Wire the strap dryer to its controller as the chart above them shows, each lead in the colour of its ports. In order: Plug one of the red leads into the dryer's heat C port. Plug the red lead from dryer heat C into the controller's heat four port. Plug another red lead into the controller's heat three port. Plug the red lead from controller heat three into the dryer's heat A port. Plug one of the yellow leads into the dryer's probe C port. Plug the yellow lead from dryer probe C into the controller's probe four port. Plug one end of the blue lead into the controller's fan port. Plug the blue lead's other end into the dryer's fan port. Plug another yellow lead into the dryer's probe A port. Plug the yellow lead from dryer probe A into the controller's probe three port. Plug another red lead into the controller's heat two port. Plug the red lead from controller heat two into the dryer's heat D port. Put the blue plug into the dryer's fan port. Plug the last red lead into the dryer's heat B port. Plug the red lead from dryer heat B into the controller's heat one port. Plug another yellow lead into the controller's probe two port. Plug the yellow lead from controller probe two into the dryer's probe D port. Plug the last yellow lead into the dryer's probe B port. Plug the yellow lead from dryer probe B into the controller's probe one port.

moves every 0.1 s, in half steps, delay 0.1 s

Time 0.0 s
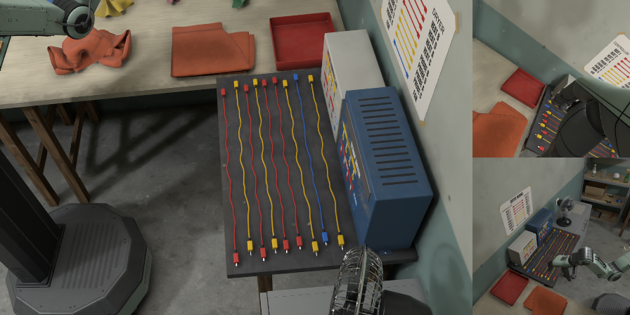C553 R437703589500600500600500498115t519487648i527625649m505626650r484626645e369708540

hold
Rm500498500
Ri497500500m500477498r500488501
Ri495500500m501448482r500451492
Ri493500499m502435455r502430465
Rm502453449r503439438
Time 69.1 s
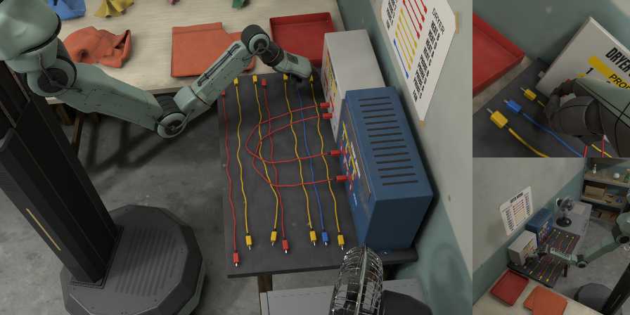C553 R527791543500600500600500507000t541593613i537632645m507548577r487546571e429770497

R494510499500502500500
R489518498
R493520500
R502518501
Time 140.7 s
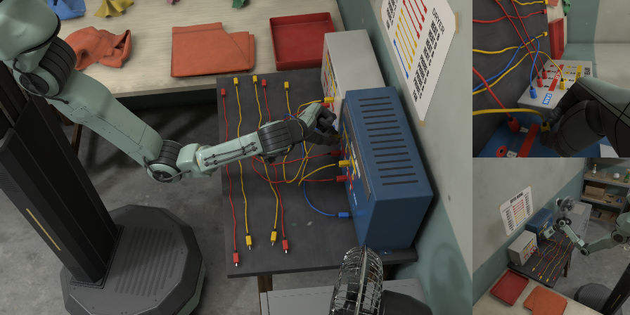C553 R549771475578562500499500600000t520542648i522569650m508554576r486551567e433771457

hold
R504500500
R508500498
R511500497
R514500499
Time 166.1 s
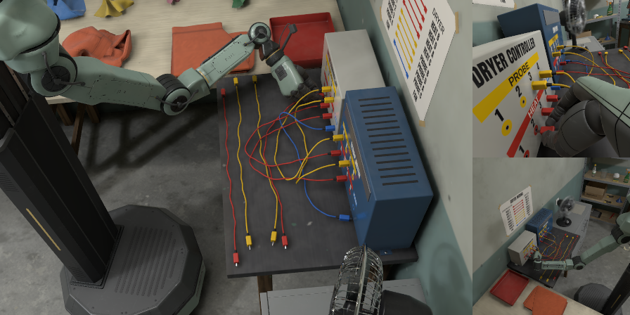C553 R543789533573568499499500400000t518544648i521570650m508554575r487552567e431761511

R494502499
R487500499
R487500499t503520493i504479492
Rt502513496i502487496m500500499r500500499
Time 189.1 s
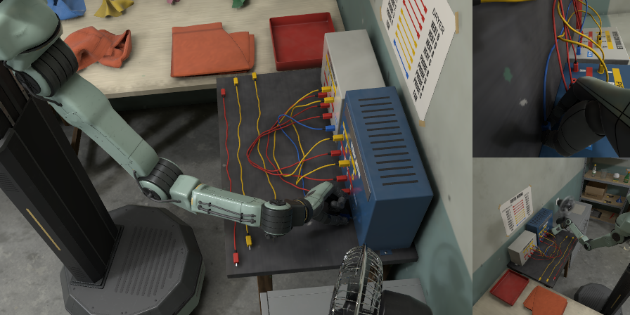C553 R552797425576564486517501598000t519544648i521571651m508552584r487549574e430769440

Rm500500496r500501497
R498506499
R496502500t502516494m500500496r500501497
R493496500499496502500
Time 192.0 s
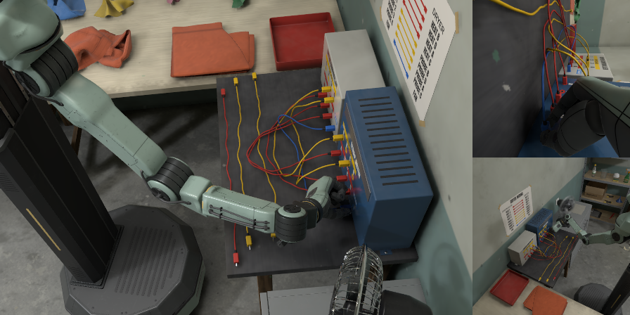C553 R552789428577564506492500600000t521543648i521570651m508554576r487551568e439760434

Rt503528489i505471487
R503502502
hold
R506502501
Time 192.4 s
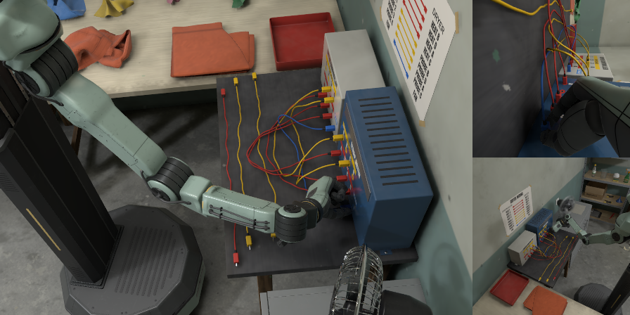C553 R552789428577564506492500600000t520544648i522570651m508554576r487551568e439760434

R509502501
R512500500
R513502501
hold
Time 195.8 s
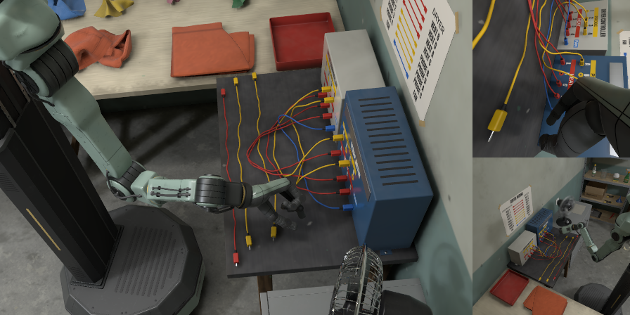C553 R514784414561563453561500579008t520537648i521576650m508552590r487549580e397786455

R428512473499536502500
R429510474499536502500
R432508473500536500500
R437506473500536500500
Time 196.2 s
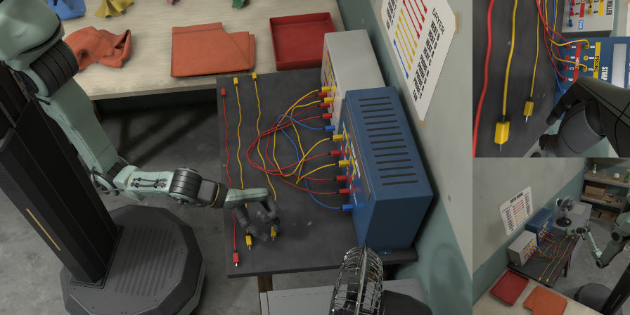C553 R498786408546564438580501560008t520537648i521576650m508552590r487549580e384789463

R442506477499536502500
R449506481499536502500
R458504481499536502500
R467504485501534503500
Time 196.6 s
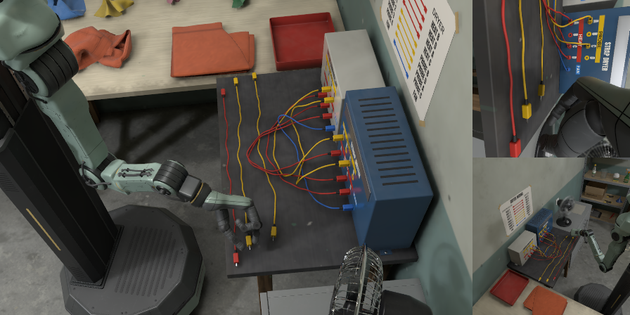C553 R485787403530564429592501540008t520537648i521576650m508552590r487549580e378789467

R475504487501534503500
R486506492499530502500
R496506495499522502500
R501508498500514500500
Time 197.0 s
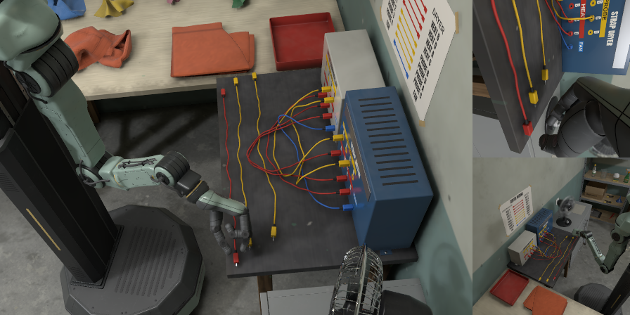C553 R479789399509565424599502513008t520537648i521576650m508552590r487549580e376789468

R503508499500508500500
hold
hold
hold
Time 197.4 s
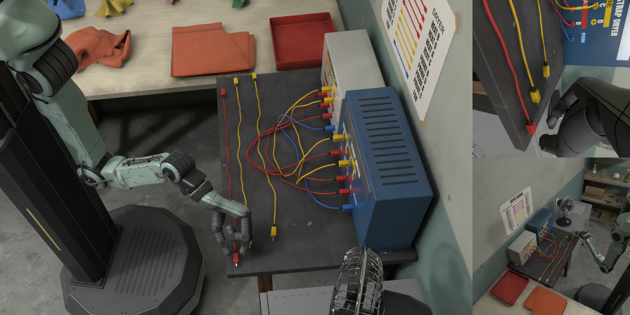C553 R479790399505565424600502508008t520537648i521576650m508552590r487549580e377789468

R500516500
R498530499498500499500
R498532499
R500528500
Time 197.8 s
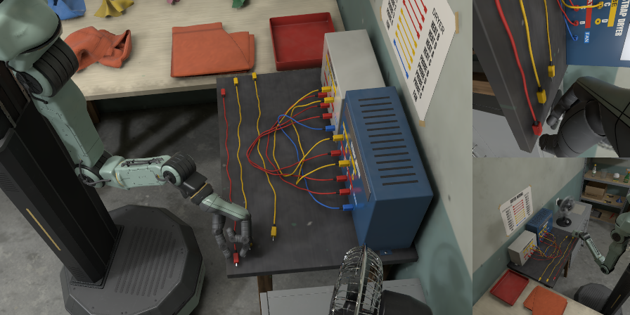C553 R478795399505564423600501508008t520537648i521576650m508552590r487549580e374789469

R500522500
R500518500
hold
hold
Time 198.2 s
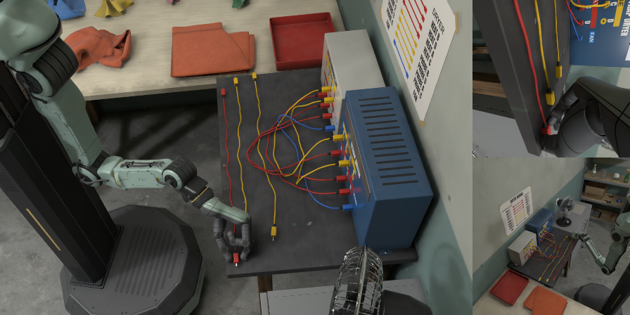C553 R479798399506564423600501508008t520537648i521575650m508552590r487549580e372789469

hold
Rt500501500i500499500
Rt500504500i501496500
hold
Rt500504500i501496500
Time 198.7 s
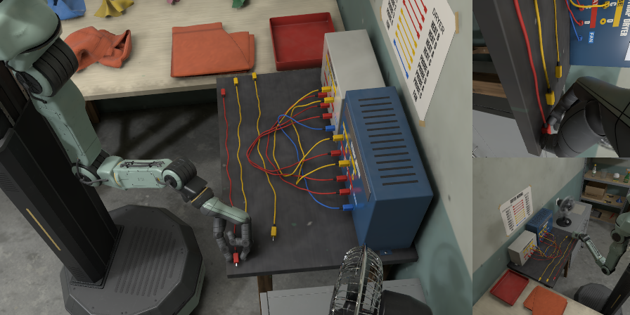C553 R479797399506564423600500508005t520540648i521574650m508552590r487549580e372789469

Rt500504500i501495500
Ri501494500
Rt500504500i501493499
Rt500503499i501494498
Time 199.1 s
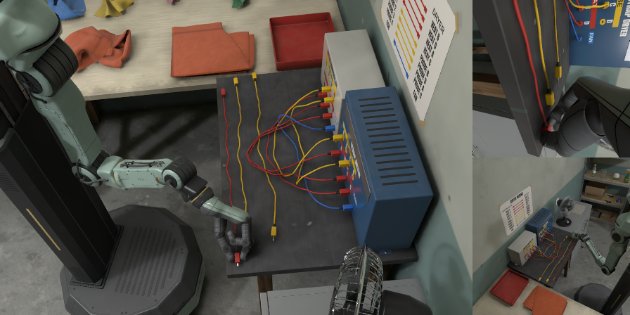C553 R479797399506564423600500508002t520542649i521573651m508552590r487549580e372789469

Rt501509497i502488496m500500497r500500497
Rt501515494i503481493m500499496r500500496
Rt502516495i504480493
Rm500500496r500500497
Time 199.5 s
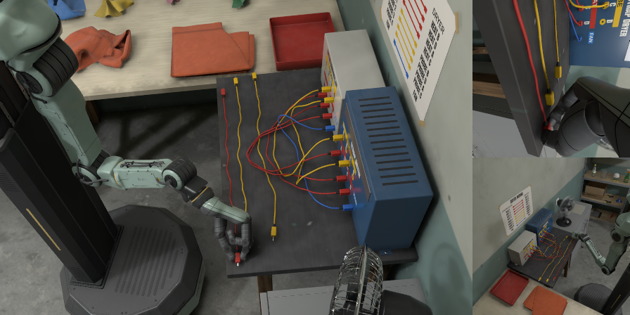C553 R479797399506564423600500508000t520545648i521572651m508552586r487549576e372789469

Rm500500496r500500497
Ri503480493m500500496r500500497
R498506499m500500496r500501497
R498494499m500500496r500501497
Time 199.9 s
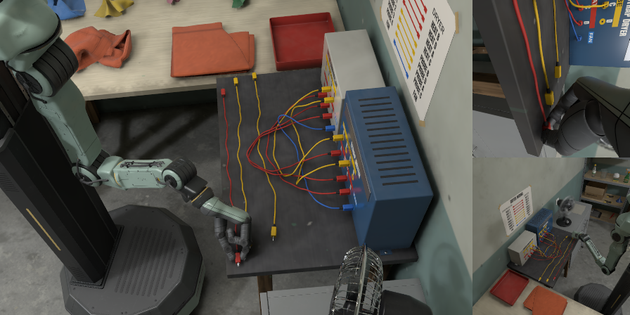C553 R479797399506564423600500508000t520545648i521572651m508552582r487549572e372789469

R498476499
R501446503500496500500t502513495i503483494m500500497r500501497
R505422508500490500500t501507498i501489497m500501497r500501497
R510410515502478501500i501490497
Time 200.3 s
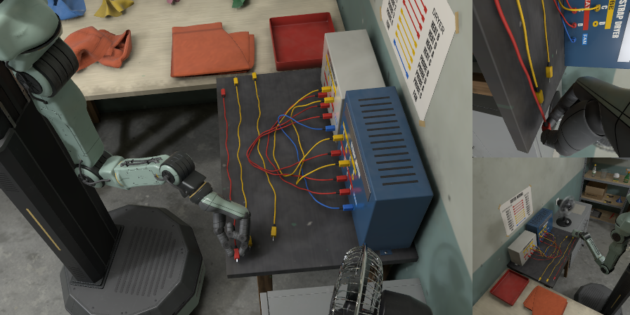C553 R479787400509564423599501512000t520543648i522571650m508552577r487550569e377789468

R515410521502468501500t501509497i501489496m500501498r500501498
R524422531500464500500t502512496i502487495m500501499
R531440537500462500500t502514495i502486495
R538458546500462500500t502516495i502484495
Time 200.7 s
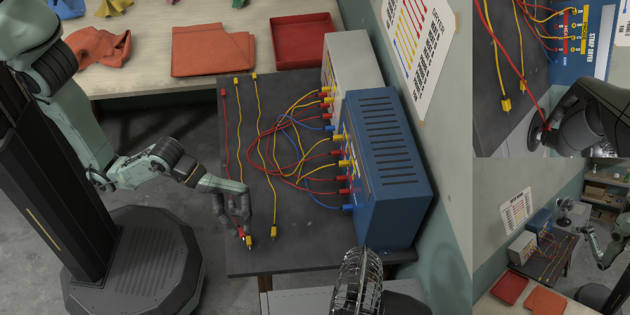C553 R485770407529564429593501538000t520543648i521571650m508554576r487551567e387788462

R543472552500462500500t502517494i503482494
R549488555502462501500
R554500558502462501500
R558510563501462498500
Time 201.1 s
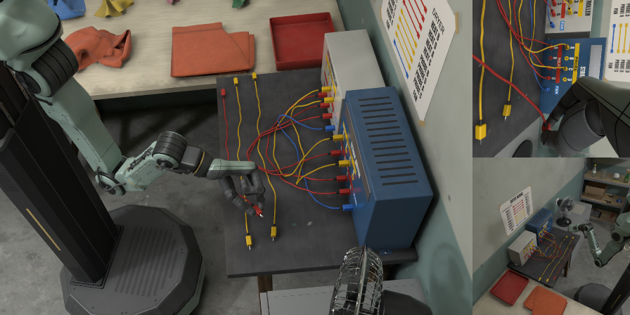C553 R494766417545564438580501560000t520543648i521571650m508554576r487551567e392788459

R559518566501460498500
R561524565502460501500
R564530564502462501500
R566532565503462499500
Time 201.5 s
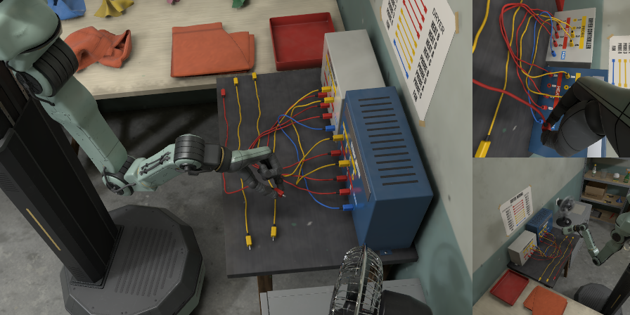C553 R510771434562564455557502582000t520543648i521571650m508554576r487551567e400786458

R566534565503460499500
R566534561501460498500
R565536558501460498500
R564534553503460499500
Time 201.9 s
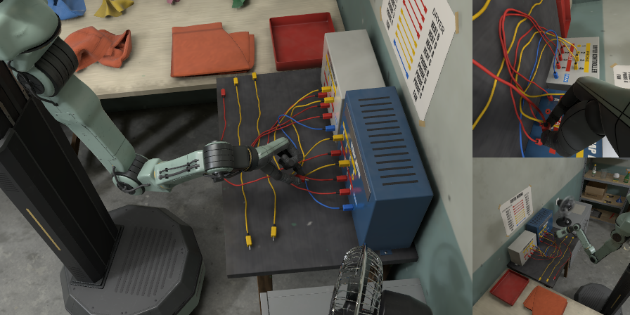C553 R525779449573564476530501595000t520543648i521571650m508554576r487551567e408783457

R563532547503462499500
R559528542502462501500
R554526535500462500500
R548522524501470498500
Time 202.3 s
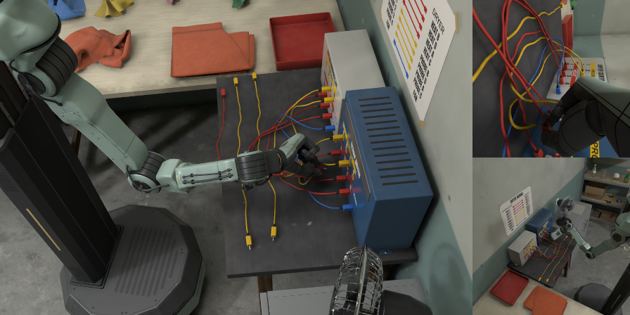C553 R538785459577564498502501600000t520543648i521571650m508554576r487551567e422777453

R541518518502482501500
R529514513502492501500t502514496i503484495
R521510508t501509498i502489497
R511506504t500507498i501491497
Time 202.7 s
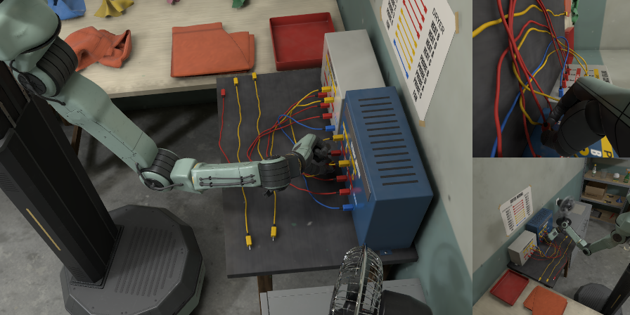C553 R546789462576564505493500600000t520542649i522570650m508554576r487551567e428773452

R503502502t501508498
Ri501491497
hold
hold
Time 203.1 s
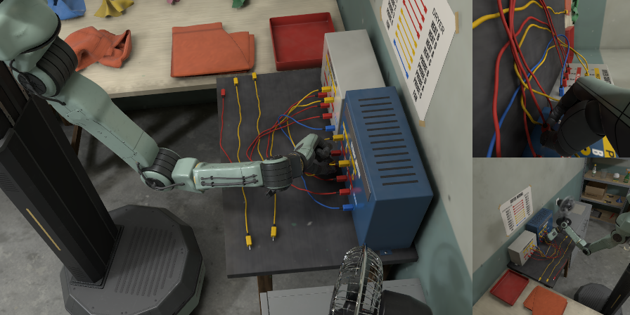C553 R546789463576564505493500600001t520542649i521570650m508554576r487551567e429773452

R506502501498504499500t501513496i502487496r500500501
R512504503499510497500t501514496i502486496
R513504506499510497500t501515496
R511502504t501516495i502485495
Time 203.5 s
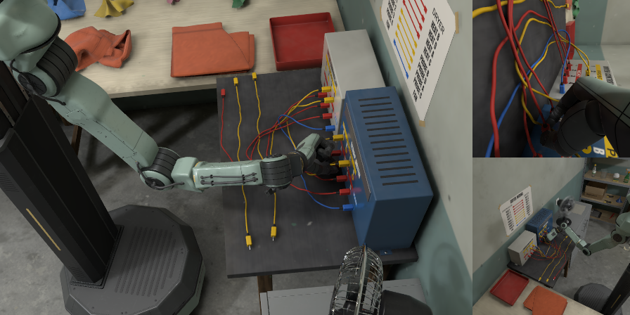C553 R548789463577563501499500600001t519542649i521569650m508554576r487551568e428774454

R509502501t501515495i502486495r500500499
R509502501501500498500t502518494i503483494
R509502501t502521493i504480492
R509502501t502524492i504478491
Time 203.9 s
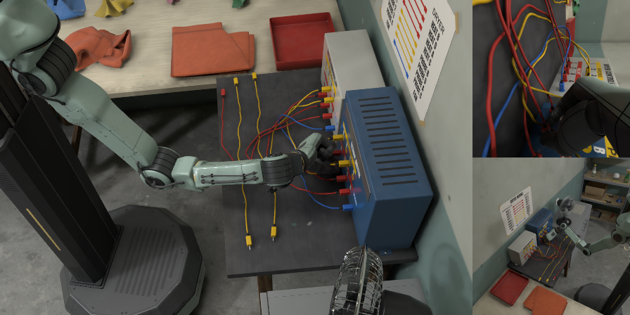C553 R549789463578563501499500600000t520542649i522569650m508554576r487551567e428774454

R509504501t502527490i504475489
Rt503529489i504473488
Rt503530488i503471487
R506504501500500500500i501472487
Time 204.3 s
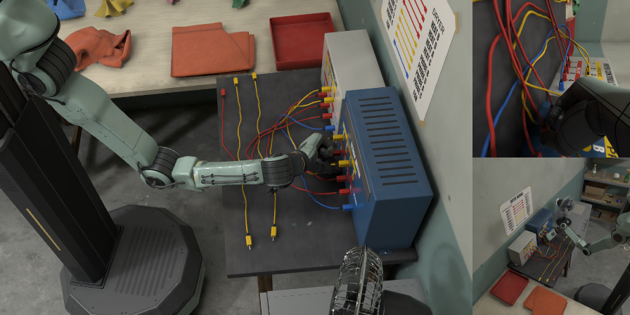C553 R549789463578562501499500600000t519542649i524568650m508554576r487551567e429773453

Rt504530488
R506504501
hold
R508504502499500497500
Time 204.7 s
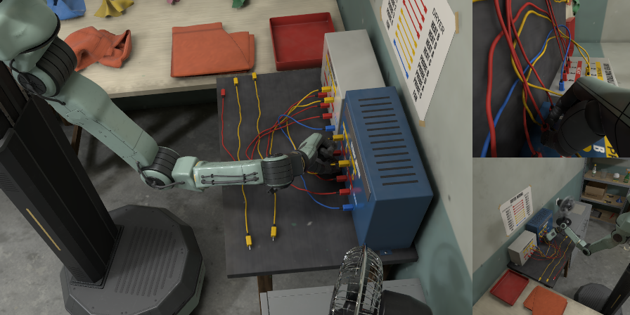C553 R549789463578562501499500600000t519542649i524568650m508554576r487551567e429773453

R511506504499500495500
R513506506500500496500
R513506506
R514506504499500497500
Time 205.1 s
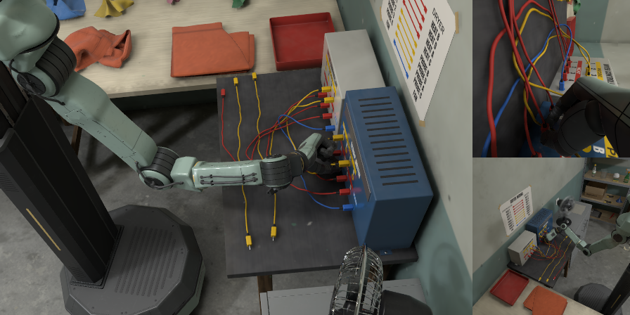C553 R549789463580560501499500600000t519542649i524568650m508554576r487551567e428774454

hold
R514504504
hold
hold
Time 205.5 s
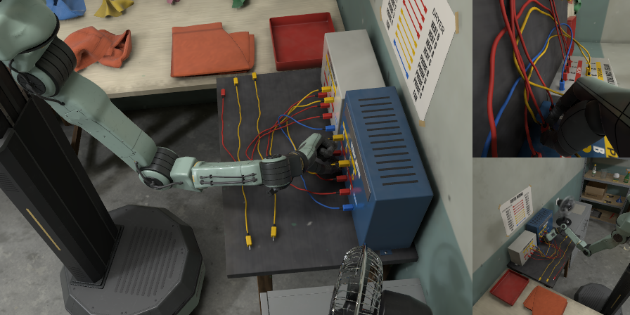C553 R550789463580559501499500600000t520542649i524568650m508554576r487551567e428774454

R517504503
R520504505
R522504506502500501500
R519504504
hold
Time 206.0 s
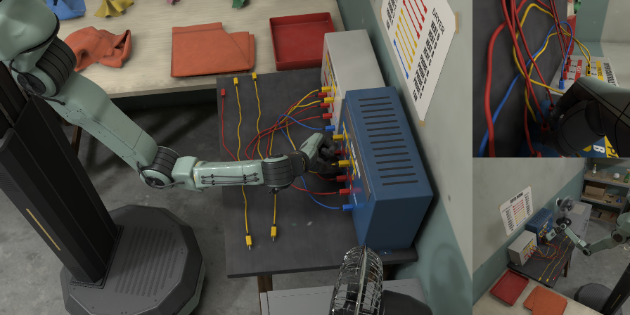C553 R551789463580560501499499600000t520542649i524568650m508554576r487551567e429773454

hold
R516506505t503527490i503475489m500500501r500500501
R512506503t502515495i501487495m500499506r500498506
Rt500500499i499502499m500498507r500497510
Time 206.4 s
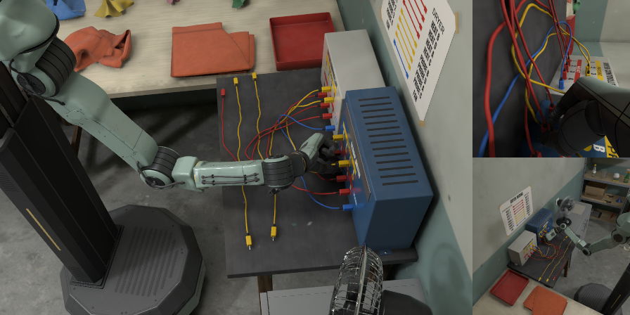C553 R551789463580560501499499600000t519542649i522568650m508553577r487551569e429773454

R511504502t500495500i499507500m500499508r500499509
R506504501t500495500i498508500m499500506r500499507
R500500500t500496500i498508501m499500506r500500503
R486494503497500501500t500498500i499507501m499501506r500500504
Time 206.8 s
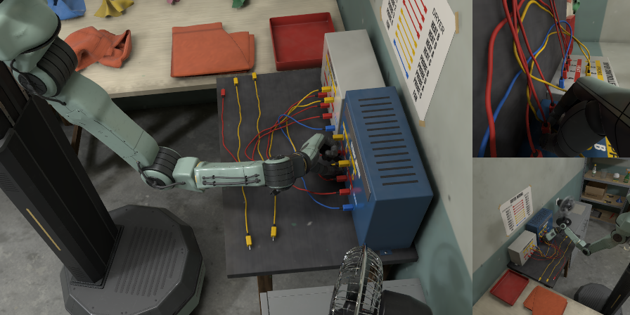C553 R551789463580560502499499600008t519536649i521574650m508552586r487548578e429773453

R470488503t500501500m500501507r500500504
R455480505498506508500t500501500
R444472508500514516500i500498500r500501502
R442470514501520522500i500497500m500500501r500500499
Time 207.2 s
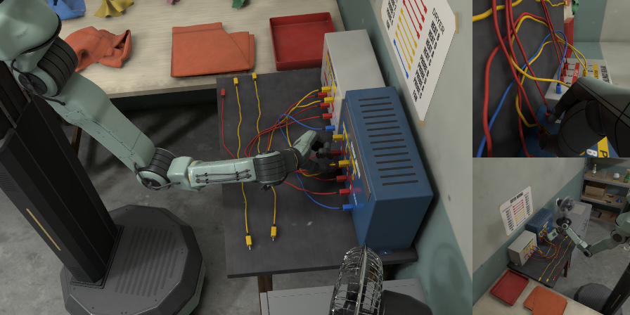C553 R542785464577564497504500600010t519537649i520579650m508553593r487548582e423777455

R445470521501522526500i500497500r500500498
R451470527504524528500
R455474531506526529500m500500499
R458478535506526529500m500499498
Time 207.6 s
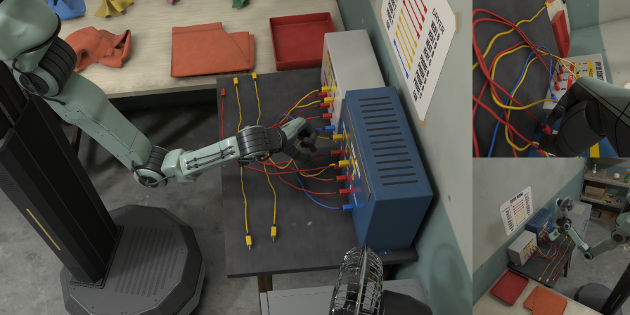C553 R530780469560579486523500597009t519537649i521576650m508553593r487548580e422778459

R460480539507524527500m500499497
R465482542510524527500
R466486545510524527500m500500498
R467488548511524528500
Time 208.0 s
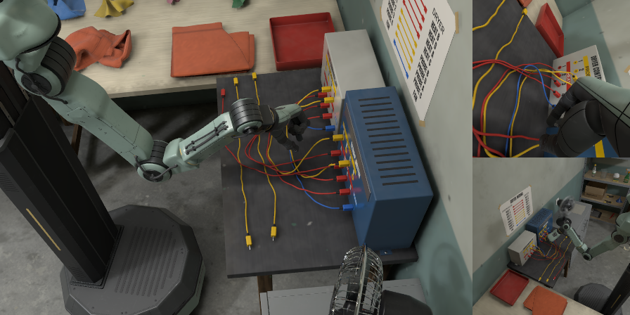C553 R521776478540590482541501591008t519537649i521576650m508552590r487548580e424777464

R468490549512524526500
R467494550513526524500
R466498552516526524500
R465500554516524524500
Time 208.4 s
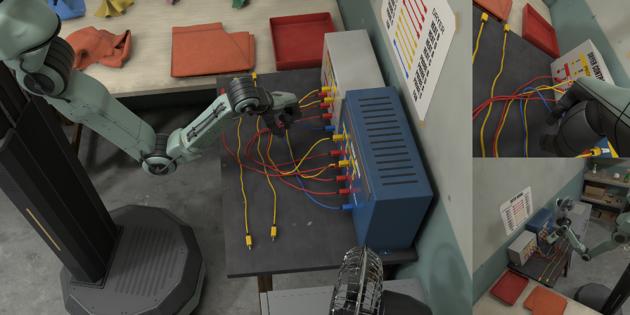C553 R512775489518597486558501582008t519537649i521576650m508552590r487548580e425776469

R464502553517524522500
R464504553518524520500
R461506553520524521500
R461508553521524520500
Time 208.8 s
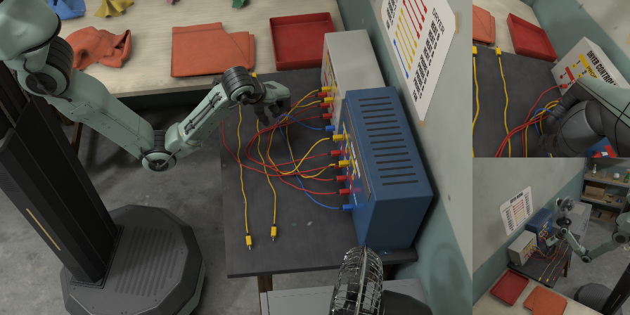C553 R503776502500600498572502569008t519537649i521576650m508552590r487548580e423778472

R460512551522524518500
R457514549522524518500
R455514548523526516500
R456514546524526514500
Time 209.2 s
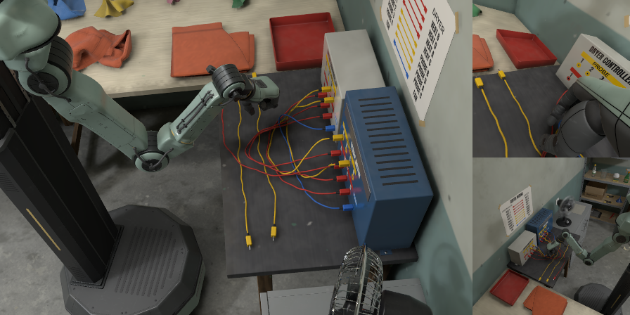C553 R493779514488598516584502554008t519537649i521576650m508552590r487548580e415781474

R454518545524524514500
R454520542525524513500
R454520538526524511500
R454520533526524511500
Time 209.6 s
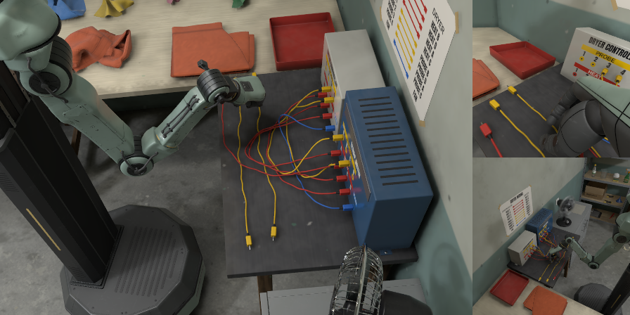C553 R482783524483592536593502537008t519537649i521576650m508552590r487548580e401786473

R455522531527524509500
R457522528528526508500
R459522525528526508500
R464522520527524505500
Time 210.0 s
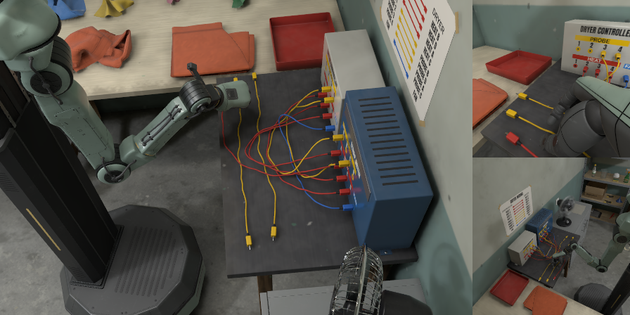C553 R473787531487581557598503519008t519537649i521576650m508552590r487548580e382789469

R469522516526524504500
R476518509524522503500
R484516504519516500500
R489514503512510500500
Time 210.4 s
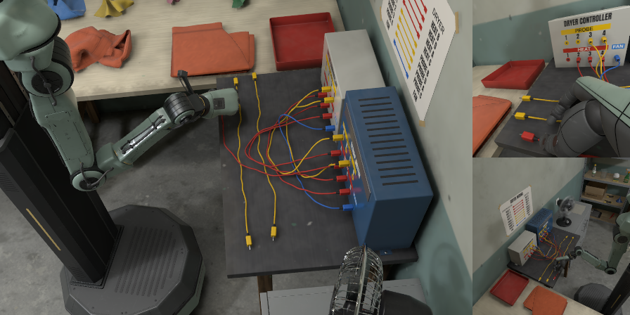C553 R468791534496569572600502504008t519537649i521576650m508552590r487548580e366789465

R492512502506506501500
hold
hold
hold
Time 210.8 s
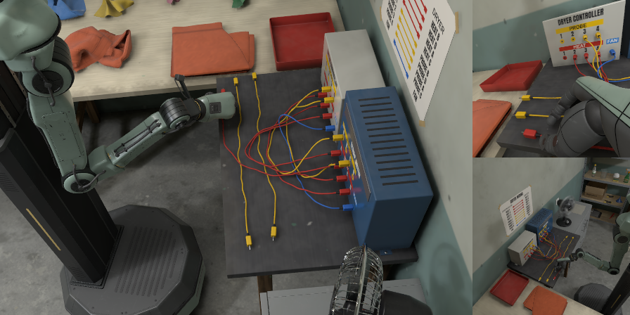C553 R467792535497567574600503501008t519537649i521576650m508552590r487548580e363788463

R501502514
R501504529
R500510539501498498500
R499518544
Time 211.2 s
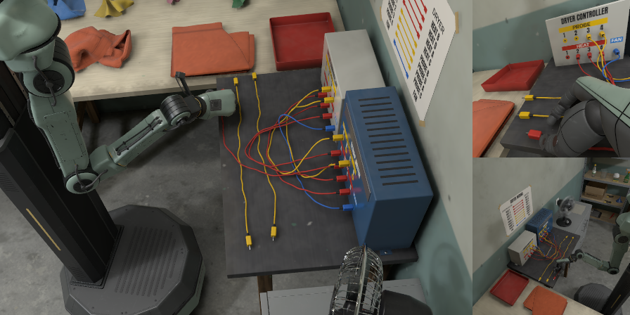C553 R467793540497567574600503502008t519537649i521576650m508552590r487548580e365788463

R498520534
R500520519
R500518507
R501514503
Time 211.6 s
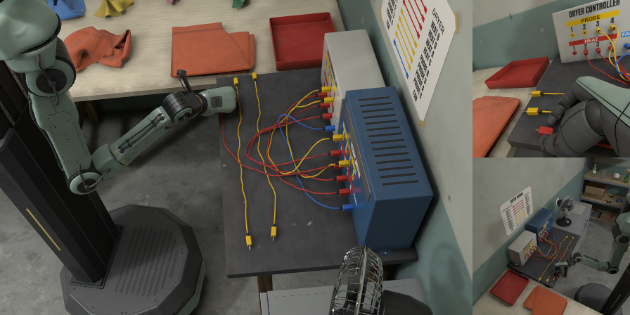C553 R467797546497567574600502502008t520537649i521575650m508552590r487548580e365788463

R499510502
hold
hold
Rt499503500i500496500
Rt499505500i501495500
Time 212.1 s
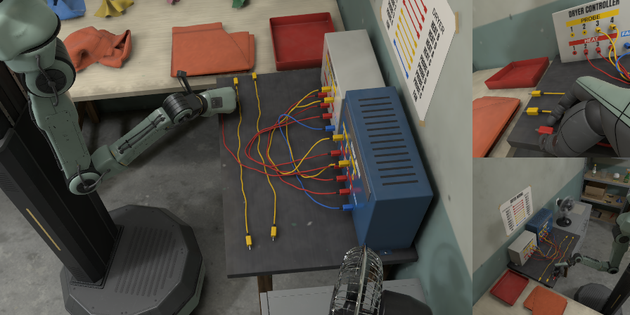C553 R467797545497567575600502502008t521537649i521575650m508552590r487548580e365788462

R499510502i501494500
Rt499505500i501493500
Rt498503500i500496500
Rt498507498i500493498m500500499r500500499
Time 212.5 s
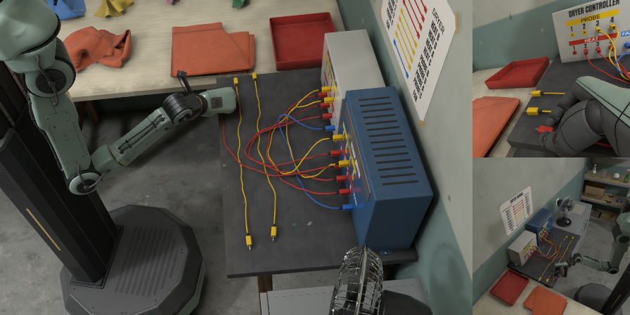C553 R467798546497567575600502502003t522540649i522570651m508552590r487548580e365788462

Rt499514495i501487494m500500496r500500496
Rt500519493i503482492
Rm500500496r500500496
Ri503482494m500500496r500500497
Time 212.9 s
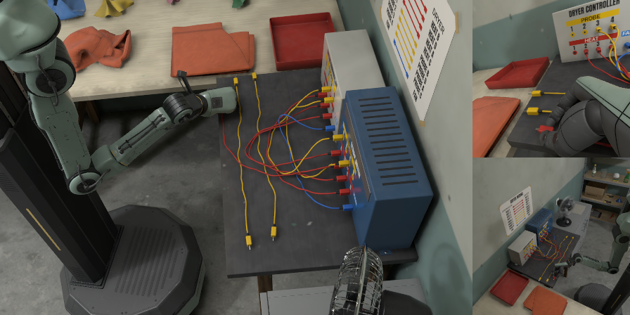C553 R467798546497567575600502502000t522542648i522569650m508552586r487548576e365788462

Rm500500496r500500497
Rm500500496r500500497
R500500500m500500496r500501497
R500488500
